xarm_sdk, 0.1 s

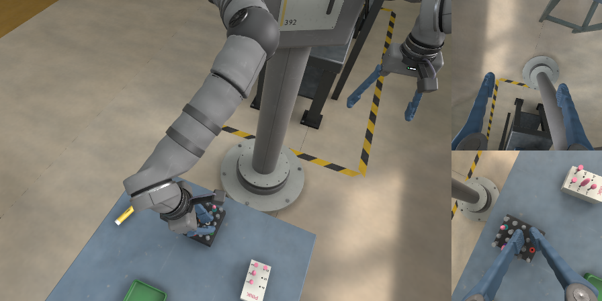R 625 -326 61, -4 34 -94, 99 13 0, 12. L 416 120 230, 0 0 -100, -37 -93 0, 124. Camera 860 -294 734, -56 4 -83, 7 100 0
right.set_servo_cartesian([625.2, -325.5, 61.4, 179.8, -19.9, 97.5])
right.set_gripper_position(81)
left.set_servo_cartesian([415.9, 120.4, 229.9, 179.9, 0.0, -21.8])
left.set_gripper_position(850)

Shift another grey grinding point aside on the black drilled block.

right.set_servo_cartesian([620.4, -320.6, 78.6, 179.8, -19.9, 98.3])
left.set_servo_cartesian([416.1, 120.5, 229.8, 179.9, 0.0, -21.8])
